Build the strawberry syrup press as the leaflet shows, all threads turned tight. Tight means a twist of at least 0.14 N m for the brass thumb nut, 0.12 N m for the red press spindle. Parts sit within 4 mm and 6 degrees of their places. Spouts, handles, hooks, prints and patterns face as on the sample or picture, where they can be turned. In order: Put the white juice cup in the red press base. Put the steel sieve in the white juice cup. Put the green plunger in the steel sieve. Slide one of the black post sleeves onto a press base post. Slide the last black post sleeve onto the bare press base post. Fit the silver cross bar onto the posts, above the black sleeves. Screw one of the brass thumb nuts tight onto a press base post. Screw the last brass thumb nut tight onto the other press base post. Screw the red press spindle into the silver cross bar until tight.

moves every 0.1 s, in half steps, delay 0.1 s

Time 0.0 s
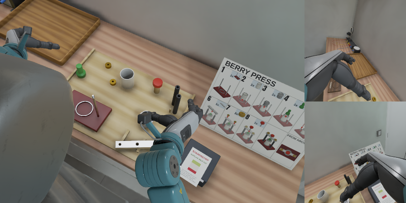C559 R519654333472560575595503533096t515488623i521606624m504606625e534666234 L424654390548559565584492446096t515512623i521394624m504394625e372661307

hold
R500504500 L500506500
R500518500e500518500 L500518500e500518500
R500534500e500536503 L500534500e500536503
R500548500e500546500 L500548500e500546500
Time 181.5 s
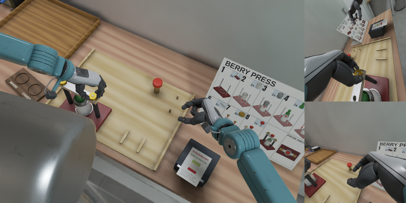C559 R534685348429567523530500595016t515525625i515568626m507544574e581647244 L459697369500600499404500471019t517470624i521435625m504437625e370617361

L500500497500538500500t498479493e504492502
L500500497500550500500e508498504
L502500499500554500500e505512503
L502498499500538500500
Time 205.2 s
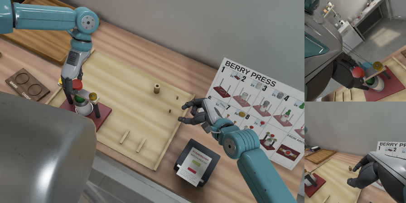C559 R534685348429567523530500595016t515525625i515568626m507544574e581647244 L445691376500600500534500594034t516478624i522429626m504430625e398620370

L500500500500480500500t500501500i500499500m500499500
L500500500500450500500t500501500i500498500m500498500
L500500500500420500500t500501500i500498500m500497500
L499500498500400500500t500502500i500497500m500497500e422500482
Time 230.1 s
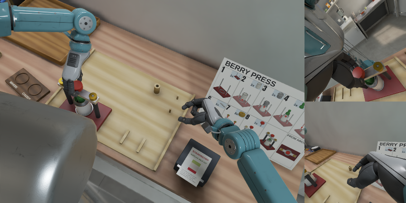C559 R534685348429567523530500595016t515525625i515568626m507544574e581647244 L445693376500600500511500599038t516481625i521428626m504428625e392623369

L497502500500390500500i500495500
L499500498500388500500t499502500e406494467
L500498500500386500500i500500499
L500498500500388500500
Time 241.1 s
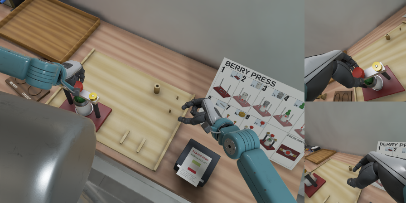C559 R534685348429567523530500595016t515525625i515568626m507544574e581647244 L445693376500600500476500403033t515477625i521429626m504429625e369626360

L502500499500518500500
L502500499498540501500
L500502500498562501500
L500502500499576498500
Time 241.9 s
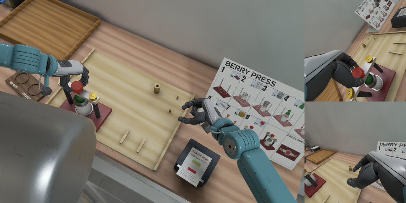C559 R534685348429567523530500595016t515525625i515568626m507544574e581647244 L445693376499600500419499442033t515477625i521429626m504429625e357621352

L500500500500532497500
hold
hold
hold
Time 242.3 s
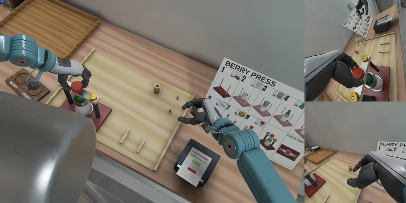C559 R534685348429567523530500595016t515525625i515568626m507544574e581647244 L445693376500600500407500464033t515478625i521430626m504430625e356620352

L502502499500520500500
L502502499500542500500
L500502500500556500500
L500502500500562500500
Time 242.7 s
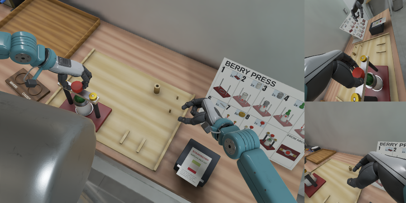C559 R534685348429567523530500595016t515525625i515568626m507544574e581647245 L445694376500600500403500478033t515478625i521430626m504430625e357619352

L500502500500568500500
L500502500500576500500
L502500499500576500500
L502500499500564500500e542502528
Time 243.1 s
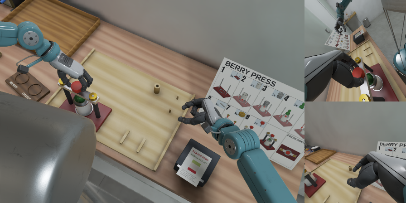C559 R534685348429567523530500595016t515525625i515568626m507544574e581647244 L445694376500600500403500526033t515478625i522430626m504430625e363620357

L502500499500544500500
L502500499500522500500
hold
hold
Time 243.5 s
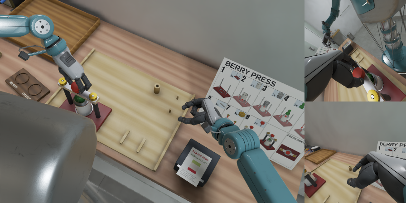C559 R534685348429567523530500595016t515525625i515568626m507544574e581647245 L445694376500600500417500556033t516478625i522430626m504430625e369621361

hold
L502500499500518500500
L500502500500542500500
L500502500500562500500
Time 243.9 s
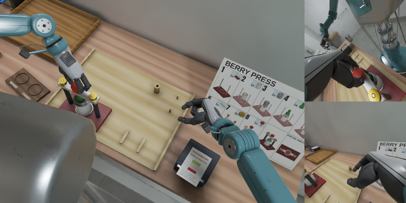C559 R534685348429567523530500595016t515525625i515568626m507544574e581647244 L445694376500600500423500563033t516478625i522430626m504430625e370621361

L500502500500576500500
L502502499500582500500e569502527
L502502499501580502500
L502500499501570502500
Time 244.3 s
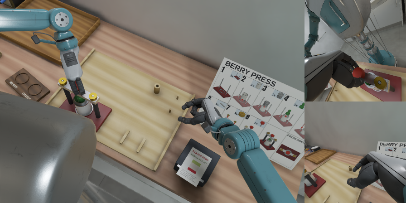C559 R534685348429567523530500595016t515525625i515568626m507544574e581647244 L445694376501600500466501594033t516478625i522430626m504430625e381623366

L500500500500556500500
L500502500500532500500
hold
L502500499501502502500
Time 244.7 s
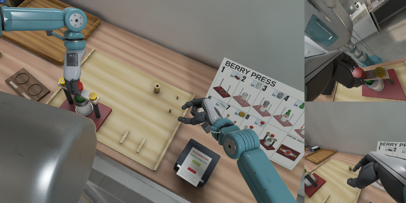C559 R534685348429567523530500595016t515525625i515568626m507544574e581647245 L445694376501600500498500600033t516478625i522430626m504430625e391623369

Lt499487497m500502500
hold
L500502500501502502500t499493499i500504499m500501500
L500502500501506502500t500500501i500501500m500500499
L500500500500492500500t500501500i500499500m500499500
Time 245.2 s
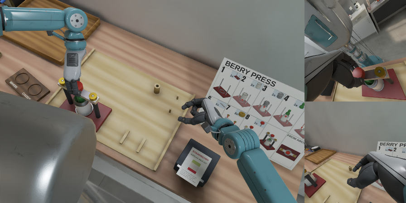C559 R534685348429567523530500595016t515525625i515568626m507544574e581647244 L445694376500600500500500600034t516479625i522430626m504430625e391623369

L500502500500466500500t500501500i500498500m500498500e475494494
L500502500500438500500t500502499i500498500m500497500
L499502498500416500500t500502500i500497500m500497500
L499502498498402501500t500504500i500495500m500495500
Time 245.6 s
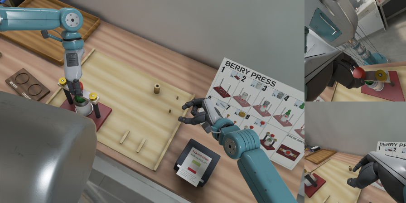C559 R534685348429567523530500595016t515525625i515568626m507544574e581647244 L445694376500600500477500597038t516481625i522428626m504428625e386622368

L500500500500398500500t499503500i499496500e417490466
L500500500500398500500t499501500
L498498501500398500500
L498498501500404500500
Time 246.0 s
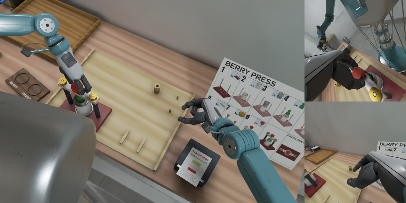C559 R534685348429566523530500595016t515525625i515568626m507544574e581647244 L445694376499600500414499550046t515484625i521423626m504424625e366621359

L500500500502418499500
L502500499500428497500e470486478
L502500499499432498500
L502500499497434500500e483506485
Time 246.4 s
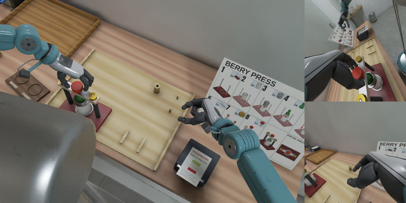C559 R534685348429566523530500595016t515525625i515568626m507544574e581647244 L445694376499600501400499500045t515484625i521423626m504424625e359619354

L502500499500434500500e483522485
L500500500500434500500e489528489
L500500503502434499500
L501498504502446499500
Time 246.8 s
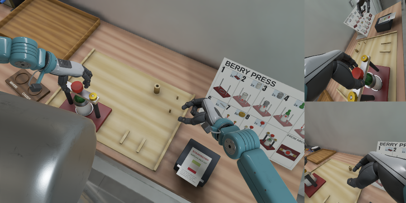C559 R534685348429567523530500595016t515525625i515568626m507544574e581647245 L445694375500600499414499449045t515484625i521423626m504423625e356623351

L502498503502472499500
hold
hold
L498500501500500500500
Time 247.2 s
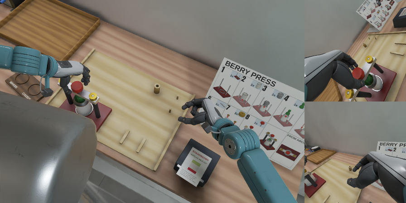C559 R534685348429567523530500595016t515525625i515568626m507544574e581647245 L445694376500600500424500434045t515484625i521423626m504423625e357624352

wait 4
Lt500493500i500506500m500505500
hold
Lt500493500i500506500m500505500
Lt500499500i500507500m500505500
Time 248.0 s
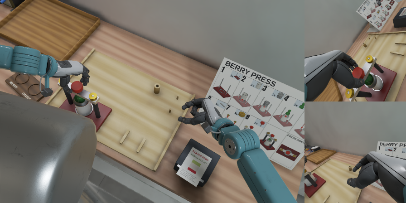C559 R534685348429567523530500595016t515525625i515568626m507544574e581647244 L445694376500600500424500434037t515480625i521427626m504427625e357624352

L500502500i500502499m500505500
Lt500496499i500503499m500501500
Lt501490498i500505498
Lt501486497i500508499m500501499
L499500498498510501500t501489498i500507499
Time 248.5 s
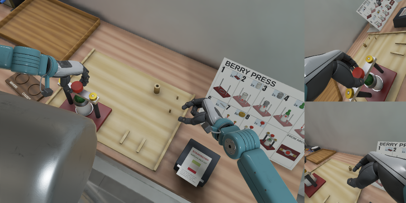C559 R534685348429567523530500595016t515525625i515568626m507544574e581647245 L445694376500600500424500434035t515479625i521429625m504429626e357624352

L500500500498528501500m501503499
L500502500500546500500i499508498
L499500498500560500500
L499500498500566500500t500490498m500503499
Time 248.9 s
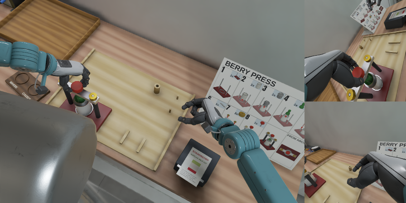C559 R534685348429567523530500595016t515525625i515568626m507544574e581647245 L445694376500600500414500449034t516478625i521429626m504429625e356623351

L500500500500568500500t499489498i500509498
L500500500500570500500i500510498
L500500500500566500500t498488497m500503499
L500500497500558500500t496488497
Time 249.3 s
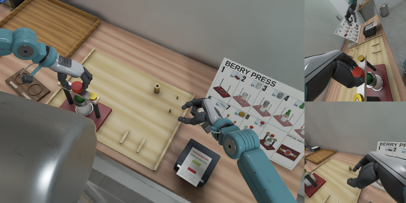C559 R534685348429567523530500595016t515525625i515568626m507544574e581647244 L445694376500600500400500495033t519477625i521429625m504430625e358622353

L500498497499542498500t493488497i500511498
Lt491489497m501503499e513494510
L501500502502506499500i500509498
hold
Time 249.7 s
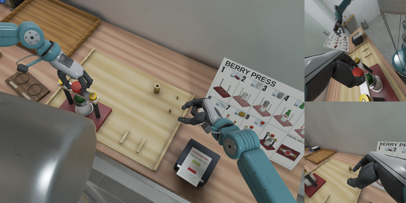C559 R534685348429567523530500595016t515525625i515568626m507544574e581647245 L445694375500600499403501523032t521476624i520430626m503430625e362622356

L500498503t489488497
Lt493492499i501506499
Lt498498500i500502500m500501500
Lt500501500i500499500m500499500
Lt500501500m500498500
Lt499502500i500498500m500498500
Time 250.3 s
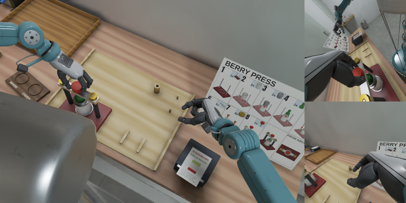C559 R534685348429567523530500595016t515525625i515568626m507544574e581647244 L445694376501600500403501524033t522477625i521429626m504429625e362622356

Lt499503500i500498500m500497500
Lt497505500i500495500m500496500
Lt495505500
Lt495503500
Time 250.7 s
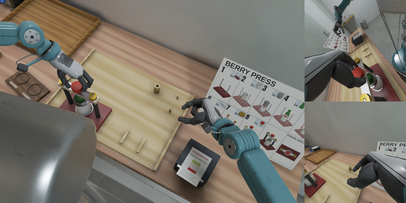C559 R534685348429567523530500595016t515525625i515568626m507544574e581647245 L445694376501600500403501524042t521481625i521425626m504425625e362622356

hold
Lt498500500m500499501
hold
Lt499500500m500499500
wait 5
L500482500
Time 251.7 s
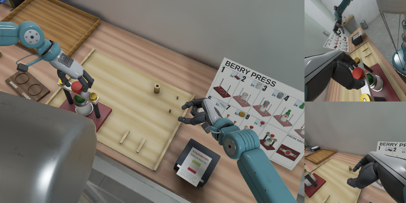C559 R534685348429567523530500595016t515525625i515568626m507544574e581647245 L445694376501600500403501524046t516483625i521423626m504423625e362622356

L498460501
L492446503497494500500
L482444506495488497500
L469460512492480493500
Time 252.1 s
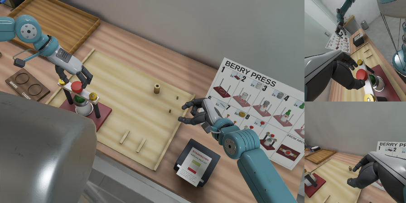C559 R534685348429566523530500595016t515525625i515568626m507544574e581647244 L444685376501600499402501521046t516483625i521423626m504423625e358619353

L458480518489472489500
L451490518487468487500
L449492519487466487500
L451492518487466487500
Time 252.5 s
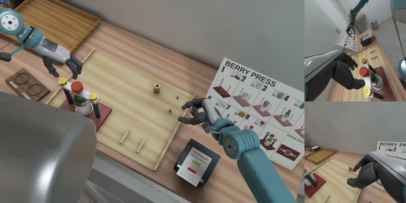C559 R534685348429567523530500595016t515525625i515568626m507544574e581647244 L435681379510599492401510501046t516483625i521423626m504423625e349619345

L451492518487466487500
L451492518487466487500
L451492518487466487500
L452492517487466487500
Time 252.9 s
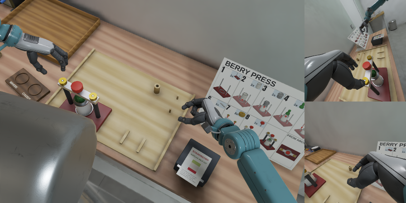C559 R534685348429566523530500595016t515525625i515568626m507544574e581647244 L427679383521597487404517478046t516483625i521423626m504423625e344619338

L455492517489468489500
L460494514490474490500
L467496510491478492500
L476496509495484494500
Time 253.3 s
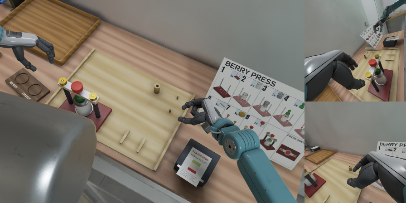C559 R534685348429567523530500595016t515525625i515568626m507544574e581647244 L417677386533593485414523454046t516483625i521423626m504423625e339618329

L485498507498490497500
L491498505499494498500
L494500502499496498500
hold
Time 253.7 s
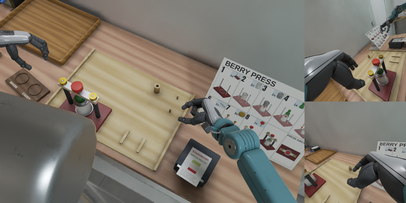C559 R534685348429567523530500595016t515525625i515568626m507544574e581647244 L414677387536592486418524447046t516483625i521423626m504423625e338618327

L500500500
hold
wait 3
L502500499
hold
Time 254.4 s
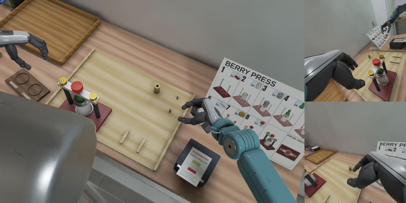C559 R534685348429567523530500595016t515525625i515568626m507544574e581647245 L414677387537592486419524447046t516483625i521423626m504423625e338618327

hold
hold
hold
hold
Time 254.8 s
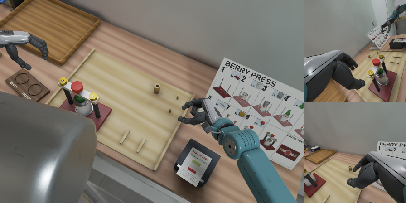C559 R534685348429567523530500595016t515525625i515568626m507544574e581647245 L414677387537592486419524447046t516483625i521423626m504423625e338618327

hold
hold
hold
hold
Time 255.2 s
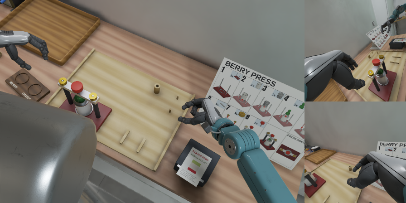C559 R534685348429567523530500595016t515525625i515568626m507544574e581647245 L414677387537592486419524447046t516483625i521423626m504423625e338618327

done
